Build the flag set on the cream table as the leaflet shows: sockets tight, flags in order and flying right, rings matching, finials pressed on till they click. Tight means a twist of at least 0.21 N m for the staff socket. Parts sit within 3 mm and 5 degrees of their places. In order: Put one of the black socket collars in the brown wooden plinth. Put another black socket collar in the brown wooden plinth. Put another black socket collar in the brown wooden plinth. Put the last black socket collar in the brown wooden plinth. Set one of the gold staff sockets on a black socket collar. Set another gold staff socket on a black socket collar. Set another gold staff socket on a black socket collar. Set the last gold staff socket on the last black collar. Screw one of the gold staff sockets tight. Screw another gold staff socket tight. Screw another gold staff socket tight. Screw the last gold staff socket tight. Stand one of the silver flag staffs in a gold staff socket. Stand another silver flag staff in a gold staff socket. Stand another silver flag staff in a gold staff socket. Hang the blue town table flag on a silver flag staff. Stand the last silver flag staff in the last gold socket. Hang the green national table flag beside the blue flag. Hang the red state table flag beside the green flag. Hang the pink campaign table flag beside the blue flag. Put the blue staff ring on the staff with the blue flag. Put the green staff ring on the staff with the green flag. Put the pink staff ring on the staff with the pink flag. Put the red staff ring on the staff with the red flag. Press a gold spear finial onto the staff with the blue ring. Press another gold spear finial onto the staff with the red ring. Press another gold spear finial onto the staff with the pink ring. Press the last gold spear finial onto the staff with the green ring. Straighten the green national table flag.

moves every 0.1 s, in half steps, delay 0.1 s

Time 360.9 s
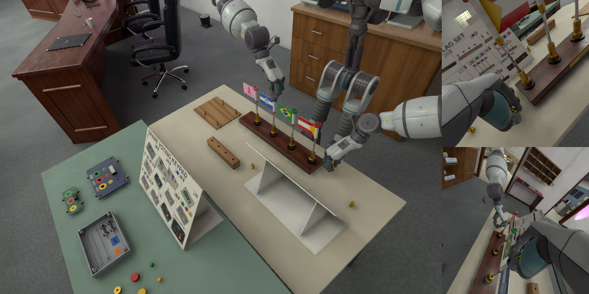C547 R538681492500600499537499407000t522547652i534564653m508570654e486605620 L596743431500600500593500537002t521454653i534433654m508429654e708630392

L499394499
L497390500500502500500t500488496m500507497
L497390500500504500500t500486495i499506498m500508496
L492392500500512500500t500485495
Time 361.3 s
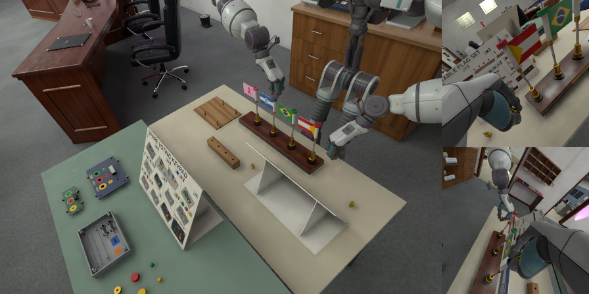C547 R538681492500600499537499407000t522547652i534564653m508570654e486605620 L596721431500600500593500537002t521454653i534433654m509429654e715619393

L486398503500520500500
L482406505500528500500m499509496
L476414505501534499500
L475418503501538499500
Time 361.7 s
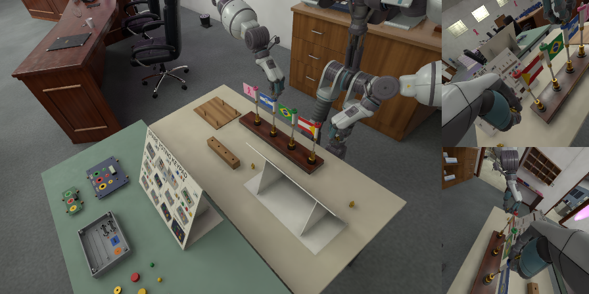C547 R538681492500600499537499407000t522547652i534564653m508570654e486605620 L594699432499600499597501524001t521453652i534434654m509429654e721610394

L475420503500538500500
L475418503500538500500
L475420503501538499500
L475420503501538499500e483484489
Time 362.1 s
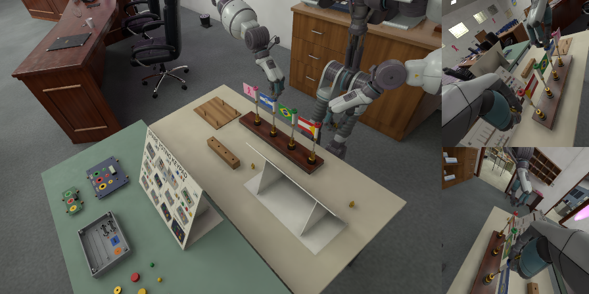C547 R538681492500600499537499407000t522547652i534564653m508570654e486605620 L589682433500600499600500496001t521453652i534434654m508429654e721605394

L475422503503538500500
L475428503501534501500
L480442503501528499500
L486460500501520499500
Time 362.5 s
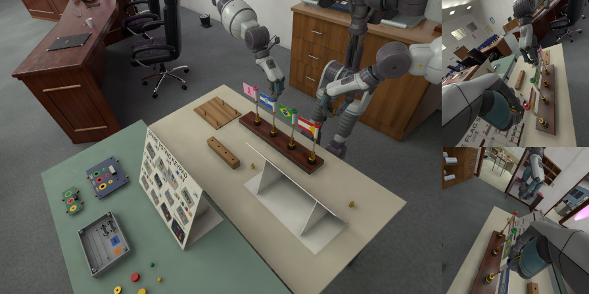C547 R538681492500600499537499407000t522547652i534564653m508570654e486605620 L584665434499600499595501470001t521453652i534434654m508429654e718603392

L489474500501512499500
Lt499489496i498503498m500508496
L496498499500502500500t499492497i499502499m500507497
hold
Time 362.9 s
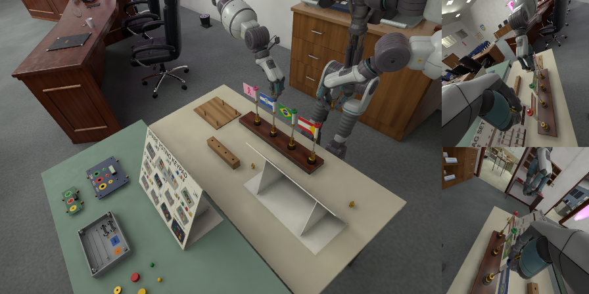C547 R538681492500600499537499407000t522547652i534564653m508570654e486605620 L582659434500600500592500460001t521453652i534434654m508429654e714603391

L499500499t499491497
R499516501t501515495i498495498m500491497 L496502499
R499510501t500505498i499498499m500497499 L489512500
R499504501t500499500i500500499m500501500 L476526505
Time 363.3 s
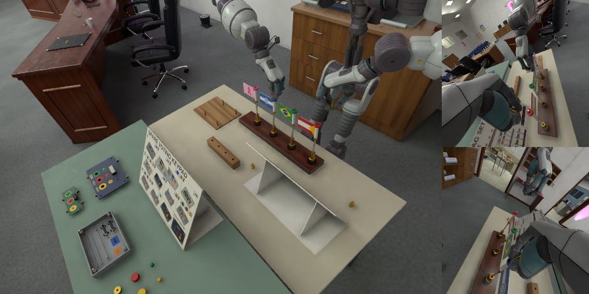C547 R538681492500600499537499407000t522547652i534564653m508570654e486605620 L582659434500600500592500460002t521454652i534433654m509429654e714603390

R499502501i500501500 L462548508
Rm500501500 L455564512
Rt500500499i500501500m500501500 L466562509t499490497
Rt500498500i500503500m500503500 L483544506t499488496i499504499m500508496e479510493
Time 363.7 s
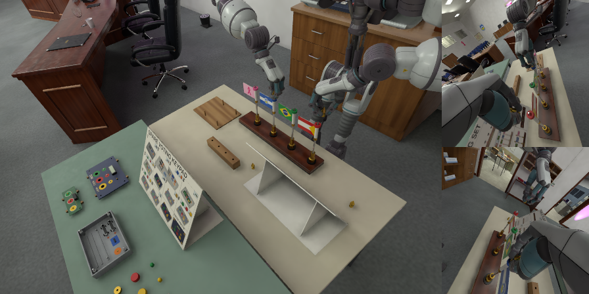C547 R538681492500600499537499407004t522544652i534566653m508571654e486605620 L575668436500600500592500460002t521454652i534433654m509429654e706607387

Rt500493500i501510500m500508500 L497522503t499487496m500509496
Rt500489501i500515501m500511501 L501508501t500486495i499505498
Rt500492501m501507501 Lt499491497i499502499m499507497
R500500500t500498501i499505501m501502500
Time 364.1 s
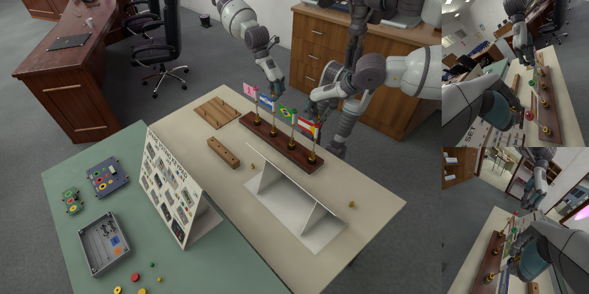C547 R538681492500600499537499407019t522538652i534576654m508579654e486605620 L573674437500600500592500460001t521453652i534434654m509429654e703608386

R500490500
R500474500e500482500
R500454500t499500500e499472501
R500444497500498500500e499470501
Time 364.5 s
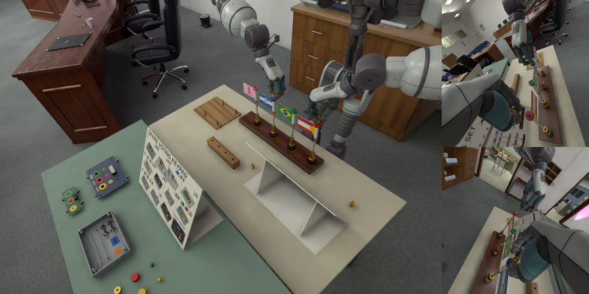C547 R538678492500600499537499407025t522535653i533581655m509581654e486603620 L573674437500600500592500460002t521453652i533433654m508429654e703608386

R497454492500492500500
R490472482501484499500
R480502472501474499500
R474522464501468499500 L499502499
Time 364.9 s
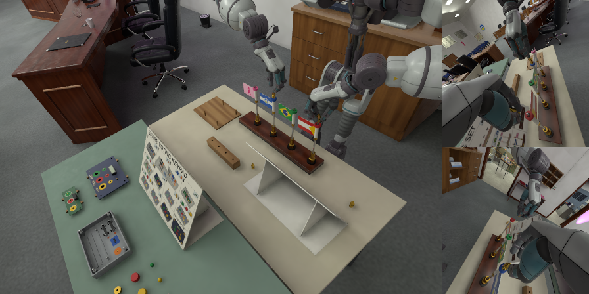C547 R537669490500600499542499409025t521535653i533581655m509581654e486598619 L574674437499600500592500460002t521453652i533433654m508429654e703609386

R474534461501464499500
R475540459500462500500
R475548459500462500500
R474552461500462500500e491530432
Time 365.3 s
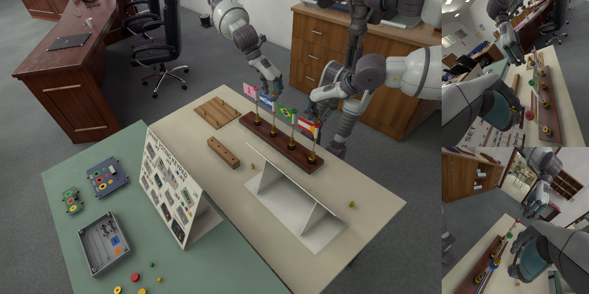C547 R532675482500600499564499423025t521535653i533581655m509581654e483602608 L573674437500600500592500460002t521453652i533433654m508429654e703609386

R473552459500464500500
R473554459500464500500
R473558459500462500500
R473558459501462501500
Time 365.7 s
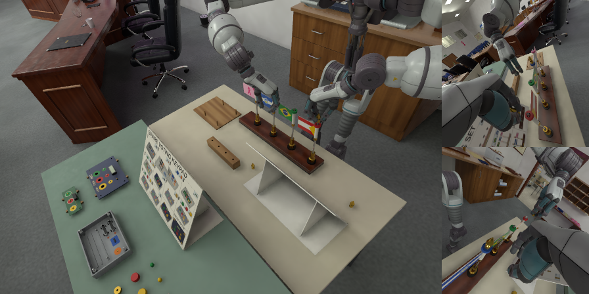C547 R526686474501600499582499443025t521535653i533581655m509581654e482610593 L573674437500600500592500460002t521453652i533433654m508429654e703609386

R474558458500462503500e505532421
R475558459500464503500e509530419
R475560459501464501500e512532419
R474562461500462500500e514534416
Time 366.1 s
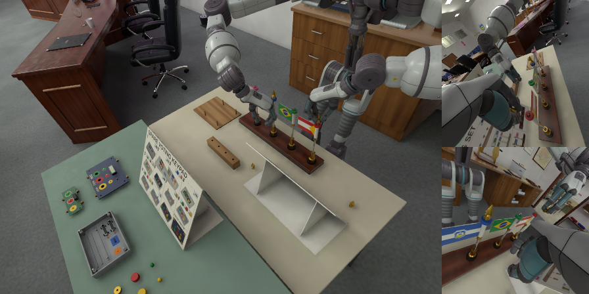C547 R521698465501600499595499468025t521535653i533581655m509581654e483618577 L573674437500600500592500460002t521453652i533433654m508429654e703608386

R473564459500462500500
R471562458500464503500
R474562458500464503500
R475564459500462503500
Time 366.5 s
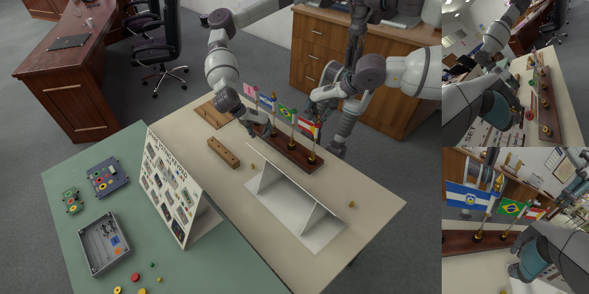C547 R515712457502600500600498496025t521535653i533581655m509581654e487626559 L573674437500600500592500460002t521453652i533433654m508429654e703609386

R474566461500462503500e540526405
R474568461501464504500e542522405 Lt498492497m500508496
R475562465501468504500e544524414
R483560472501474504500e541528429
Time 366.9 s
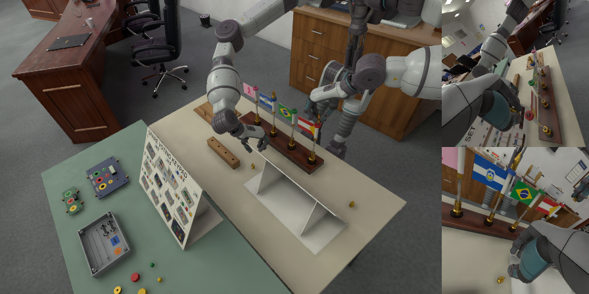C547 R509725448502600499597498523025t521535653i533581655m509581654e495633540 L573674437500600500592500460002t521453652i533433654m508429654e703608386

R486540480499484504500e532516453
R493526490500492503500e521510473
R497514497500496503500
hold
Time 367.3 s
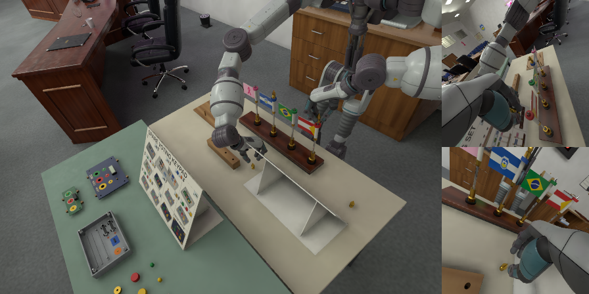C547 R507735444502600500593499536025t521535653i533581655m509581654e502637528 L573674436499600500592500460002t521454652i533434654m509429654e703608386

R497500500
hold
R501502501
hold
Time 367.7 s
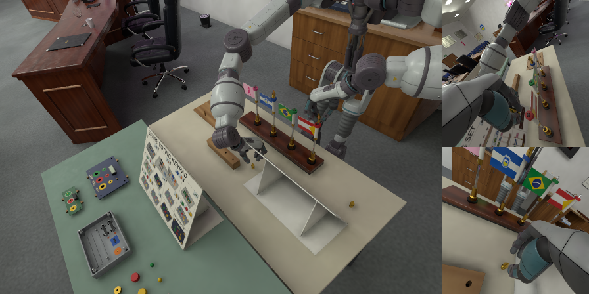C547 R507736444501600500593499537025t521535653i533581655m509581654e502638528 L573674437500600500592500460002t521454652i533434654m509429654e703608386

R497504500 L504504507
R497518503 L509512520
R497536506501500501500 L512518525
R496550504500500503500 L507518521
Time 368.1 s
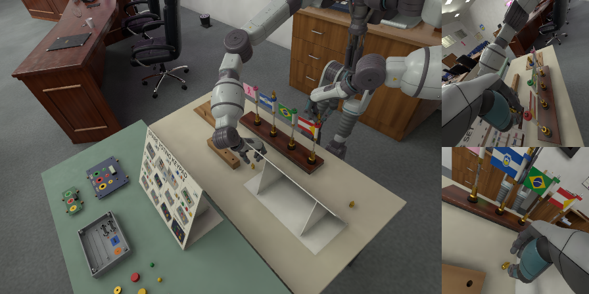C547 R506737444501600500593499537025t521535653i533581655m509581654e503639528 L574675438500600500592500460002t521454652i533434654m509429654e703609387

R499552501 L502516513
R500542500 L496514504
R500524500t500504500i500497500m500497500 L496512501
R501512501t500506500i500495500m500495500 L500510500
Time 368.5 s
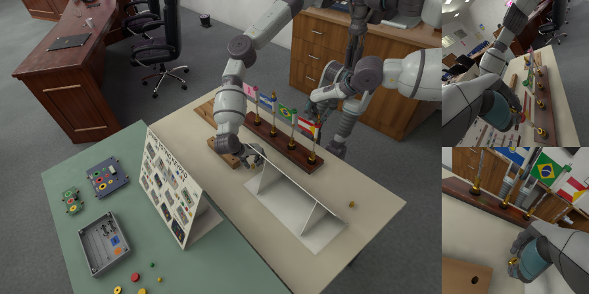C547 R506747445500600500593500537025t521535653i533581655m509581654e507644526 L575679441500600500592500460002t521454652i533434654m509429654e702610386

Ri500495500 L501506501
Rt500505500i500495500m500495500
Rt500505500i500495500m500495500 L500502500
Rt500505500i500495500m500495500
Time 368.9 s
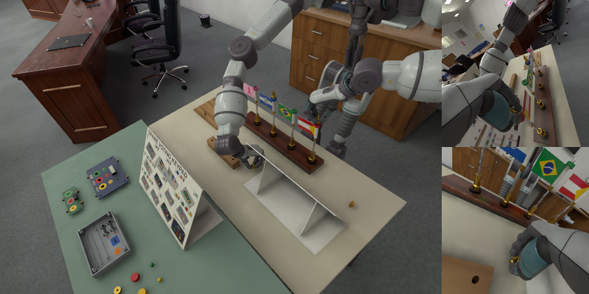C547 R506749445499600500593500537014t521541653i533575655m509576654e507645525 L575680442500600500592500460002t520454652i533434653m509429654e702611386

Rt500500499i500494500m500498500
Rt500505498i500498499 Lt499491497i500501500
Rt501512496i499496498m499496498
Rt502514496m499495497
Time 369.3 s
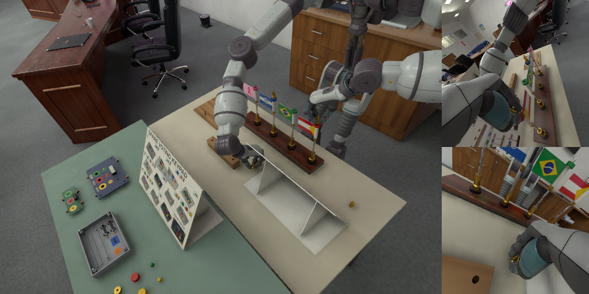C547 R506749445499600500593500537008t521543653i534571655m509572655e507645526 L575680441500600500592500460002t520454652i533434654m509429654e702611386

Rt502510497i499496498
Ri499495498m500495498
Rt500509497
hold
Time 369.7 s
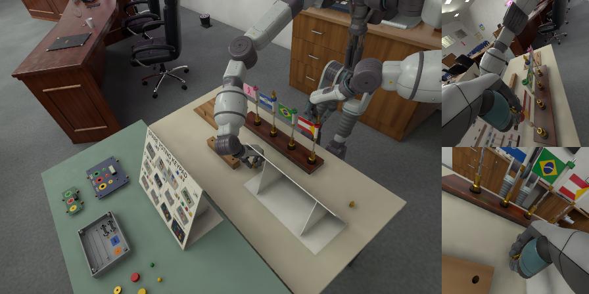C547 R506749445499600500593501537003t522548652i534571654m509571654e507645526 L575680442500600500592500460002t521454652i534434654m509429654e702611386

hold
hold
hold
Rt501510497
hold
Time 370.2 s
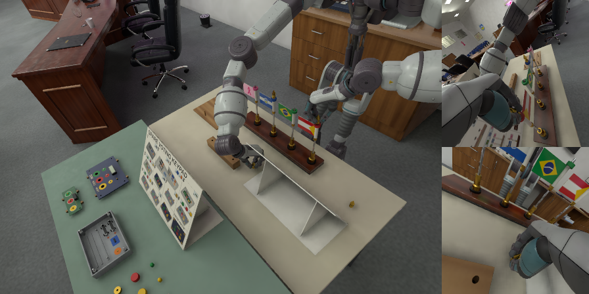C547 R506749445499600500593500537003t522548652i534571654m509571654e507645526 L575680442500600500592500460002t521454652i534434654m509429654e702611386

Rt501511497
Ri499494498m500494497
L500502500t499488496i499503499m500509495
L500506500t500487496m500510495
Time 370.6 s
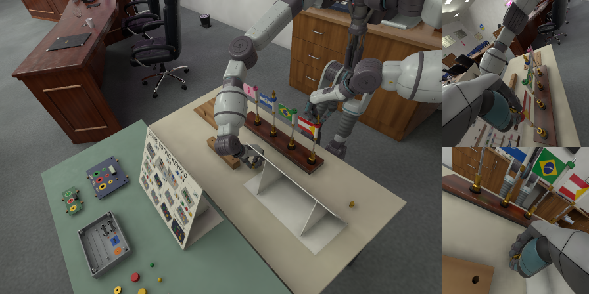C547 R506749445499600500593500537002t522548652i534571654m509571654e507645526 L575680442500600500592500460002t521454652i534434654m509429654e702611386

Rt500512496 L500512500
L500514500
L500514500t500485495i499503499
Ri498493498 L500518500t500483494i499504498m498511494
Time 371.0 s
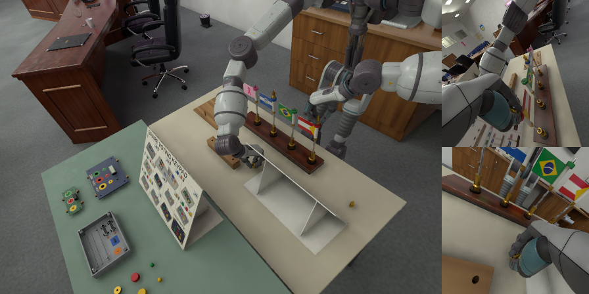C547 R506749445499600500593501537002t522548652i534571654m509571654e507645525 L575681442499600500592501460002t521454652i533434654m510429654e702611386

Rt501513496 L500520500t501480493i499505498m498512494
Rt501514495m499493497 Lt501479492m499513494
Ri498492497 Lt504478492i498506497m500510496
hold
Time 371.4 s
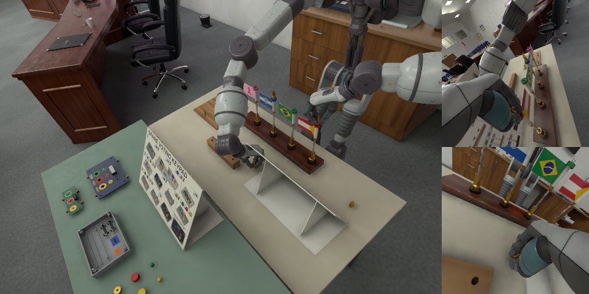C547 R506749445499600500593500537002t523549652i534571654m509571654e508645525 L575682442499600499592501460001t521454652i533436653m509430653e702612387

hold
R497488500500502500500e490486504 L499508499t501489496i499503499m500505498
R497474503500504500500e480478514 L499502499t499500500i501500500m500501500
R497458514500510500500t501512496i499493498e464472540 L500500500t500501500m500499500
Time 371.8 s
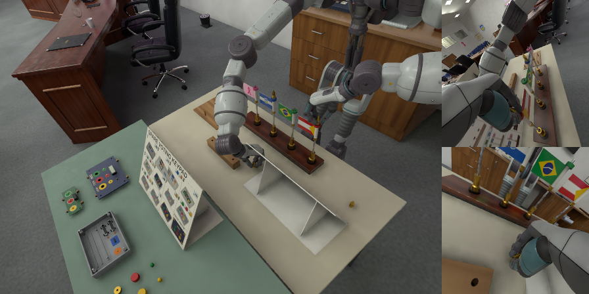C547 R506747445499600500593500536002t522549652i533571654m509571654e507645526 L575682441499600500592501460001t521454652i533435653m509429653e702612386

R503448531500516500500t500510497i499494498m500494498e453470566 L500502500t500501500i500499500
R505434549499524499500t500509497m500495498e442464594 Lm500499500
R509422559499532499500t500511496m500494498e439458611 Lt500501500i499498500m500498500
R511422569500536497500t501513495i498493497m500493497e444458621 Lt500504500i500494500m500494500
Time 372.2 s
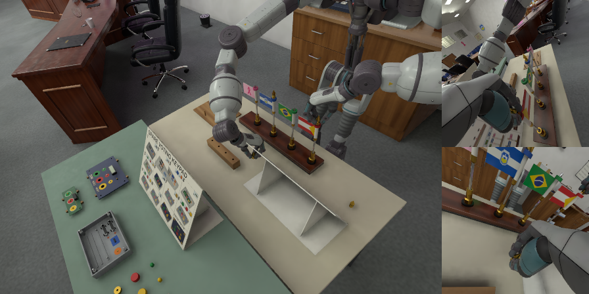C547 R507735452498600500597502523002t522548652i534571654m509571654e497638539 L575682441499600500592500460005t521457653i534434653m509428653e702611387

R512422571500538497500t501514495i498492497e452460624 Lt500509500i501486501m500489501
R510422571500538497500e461460624 Lt501508500i500485501m500492501
R510422571500538497500e471460622 L500498500t501504500i500492501m500497500
R511424572501540496500e478460621 L500486500i500498501m500501500
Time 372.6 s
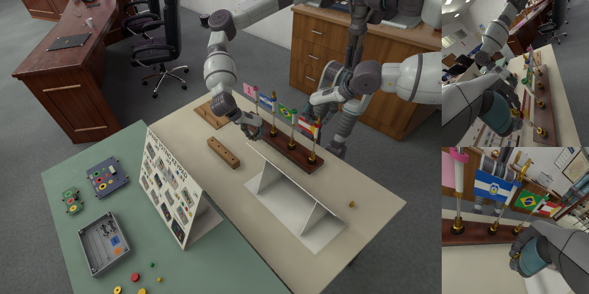C547 R509718467498600500600502496002t522549652i533571654m509571654e486628564 L575682441499600500592500460026t521465653i534420654m509418654e702611387

R512424571499540496500e485458619 L500470500
R512428571499538496500e493460619 L500450500
R511428572500538497500e500460617 L497436494m500499500
R511428572500538497500e507458616 L493454476501502499500
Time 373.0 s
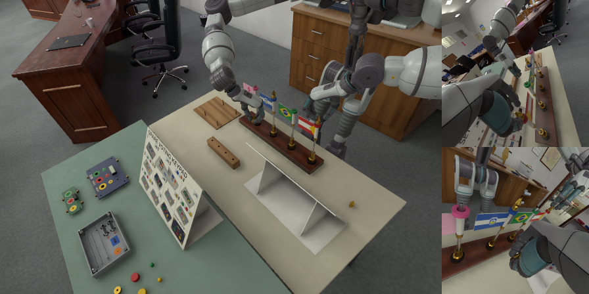C547 R512702481499600500595501468002t522549652i533571654m509571654e483619590 L575674441499600500592501460025t522465653i534419655m509419654e703610386

R511430572500538497500 L487486454501504499500
R511430569500538497500 L479522430501506499500
R509432568501538499500 L473546416500508500500
R509436568501538499500 L473564410500508500500
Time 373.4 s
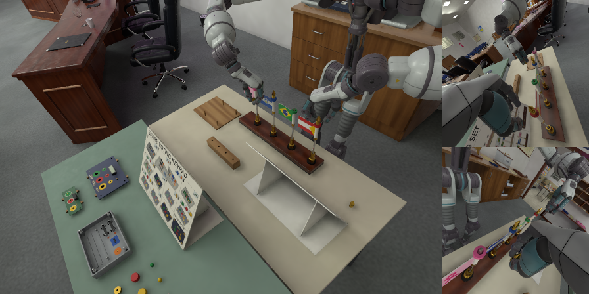C547 R514686497499600500582501442002t522549652i533571654m509571654e485610614 L571673430500600501590500457026t522465653i534419655m509418654e703608386

R509438565500536497500e537464603 L476570410499508499500
R509450559500532497500 L486574414499508499500
R508462549500526500500 L496576418499508501500e489514497
R505484532500518500500 L512582419499508501500
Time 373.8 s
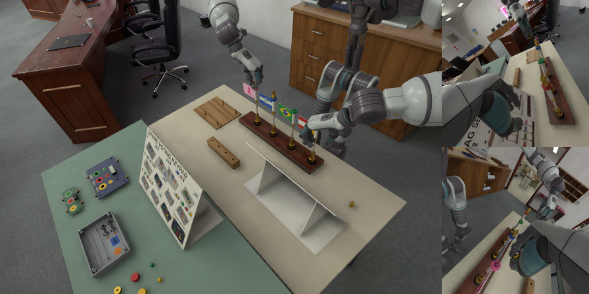C547 R516674510500600500565500424002t522549652i533571654m509571654e493603636 L567688412500600501587500451026t522465653i534419655m509418654e699612386

R503498517501510499500 L523582422497508500500
R500500506 L540582430497508500500
L553582437499508501500
L567578445500506500500
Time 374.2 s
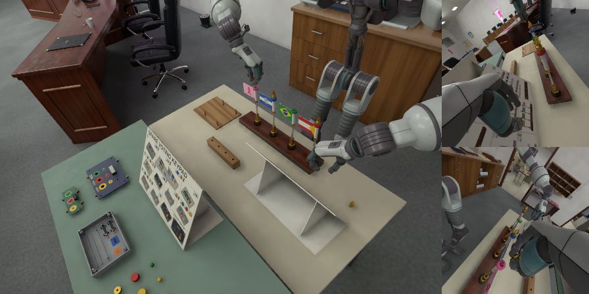C547 R516673513500600501559501420002t522549652i533571654m509571654e496602643 L574705396500600500584500445026t522465653i534419655m509418654e700616386

L573574454499506499500
L577574458499508499500
L576576459499508499500
R500502500 L569576464500506500500e516504507
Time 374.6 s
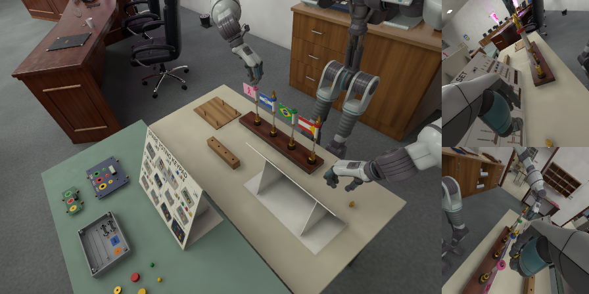C547 R516673513500600501560501420002t522549652i533571654m509571654e496602642 L590721386500600501581500441026t522465653i534419655m509418654e706618389

L558574469500506500500
L538556478
L521540490499502499500
L507518496
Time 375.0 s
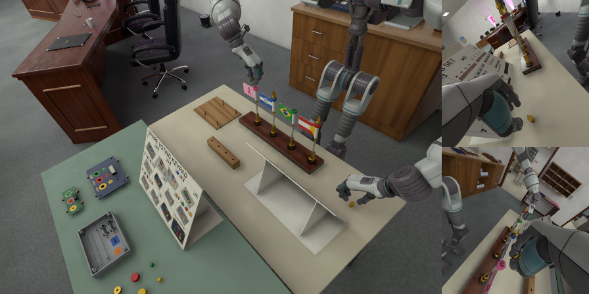C547 R516673513500600501560501420002t522549652i533571654m509571654e496602642 L600735381500600501579501438026t522465653i534419655m509418654e708620390

hold
L499500501
hold
L501502501
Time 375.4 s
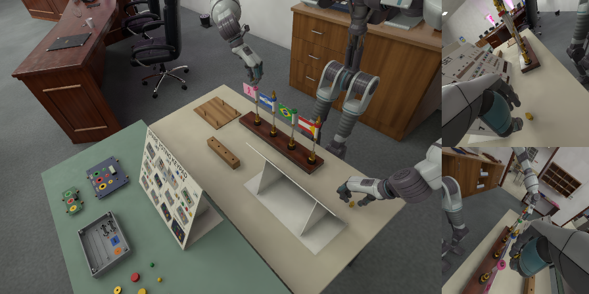C547 R516673513500600501560501420002t522549652i533571654m509571654e496602642 L601736381500600500578500438026t522465653i534419655m509418654e708621390

R503504506 L504508507
R506508514 L509514514
R510512524497500500500 L512522520
R510516527 L512530520
